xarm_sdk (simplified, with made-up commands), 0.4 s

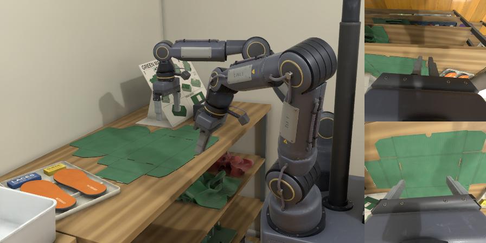R 576 -75 142, -1 -1 -100, 6 100 -1, 110. L 342 152 120, 37 -2 -93, 6 100 0, 15. Base. Camera -160 1219 578, 44 -84 -30, -89 -45 -4
right.set_servo_cartesian([575.8, -75.0, 142.1, -179.6, -0.4, 176.4])
right.set_gripper_position(850)
left.set_servo_cartesian([342.5, 152.4, 120.3, 179.8, 21.7, 176.5])
left.set_gripper_position(119)
base.move(0.0, 0.0, 0.0)

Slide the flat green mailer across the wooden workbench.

right.set_servo_cartesian([624.4, -91.8, 79.4, -179.8, -0.1, 175.3])
left.set_servo_cartesian([321.7, 94.3, 72.6, 180.2, 29.5, 175.3])
left.set_gripper_position(0)
base.move(-0.1, -0.1, 0.0)
